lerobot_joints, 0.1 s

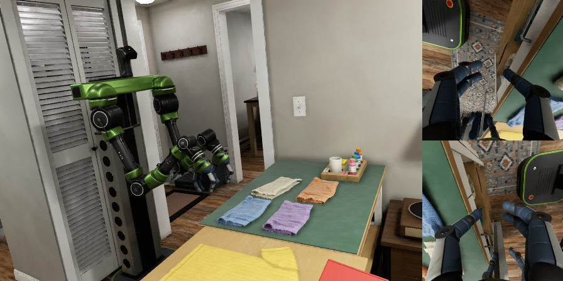R joints -17 13 120 -13 -94 -165, 524 -99 889, 1 0 -100, -100 5 -1, 36, tips 0 -27 145, 12 26 146, -12 26 147. L joints -22 11 119 -15 -93 -151, 513 63 871, 1 -13 -99, 98 18 -1, 36, tips 0 27 146, 12 -26 147, -12 -26 146. Torso joints 516. Base. Camera 1378 -1255 1437, -55 81 -22, 83 54 -12
{"right_j1.pos": -17.4, "right_j2.pos": 12.8, "right_j3.pos": 120.4, "right_j4.pos": -12.6, "right_j5.pos": -94.5, "right_j6.pos": -164.9, "right_grip.pos": 28, "right_thumb_x.pos": 0.0, "right_thumb_y.pos": -27.3, "right_thumb_z.pos": 145.3, "right_index_x.pos": 11.5, "right_index_y.pos": 25.8, "right_index_z.pos": 146.3, "right_middle_x.pos": -11.5, "right_middle_y.pos": 25.8, "right_middle_z.pos": 146.6, "left_j1.pos": -21.9, "left_j2.pos": 11.3, "left_j3.pos": 119.0, "left_j4.pos": -15.0, "left_j5.pos": -93.2, "left_j6.pos": -151.0, "left_grip.pos": 29, "left_thumb_x.pos": 0.0, "left_thumb_y.pos": 27.3, "left_thumb_z.pos": 145.5, "left_index_x.pos": 11.5, "left_index_y.pos": -25.9, "left_index_z.pos": 146.6, "left_middle_x.pos": -11.5, "left_middle_y.pos": -26.0, "left_middle_z.pos": 146.3, "t1.pos": 515.9, "forward.pos": 0.0, "left.pos": 0.0, "turn_left.pos": 0.0}

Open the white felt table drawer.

{"right_j1.pos": -17.4, "right_j2.pos": 12.8, "right_j3.pos": 120.4, "right_j4.pos": -12.6, "right_j5.pos": -94.5, "right_j6.pos": -164.9, "right_grip.pos": 29, "right_thumb_x.pos": 0.0, "right_thumb_y.pos": -27.3, "right_thumb_z.pos": 145.3, "right_index_x.pos": 11.5, "right_index_y.pos": 25.8, "right_index_z.pos": 146.2, "right_middle_x.pos": -11.5, "right_middle_y.pos": 26.5, "right_middle_z.pos": 146.5, "left_j1.pos": -21.5, "left_j2.pos": 9.4, "left_j3.pos": 119.2, "left_j4.pos": -14.9, "left_j5.pos": -91.6, "left_j6.pos": -142.6, "left_grip.pos": 29, "left_thumb_x.pos": 0.0, "left_thumb_y.pos": 27.5, "left_thumb_z.pos": 145.3, "left_index_x.pos": 11.5, "left_index_y.pos": -26.4, "left_index_z.pos": 146.4, "left_middle_x.pos": -11.5, "left_middle_y.pos": -26.4, "left_middle_z.pos": 146.1, "t1.pos": 516.0, "forward.pos": 0.0, "left.pos": 0.0, "turn_left.pos": 0.0}
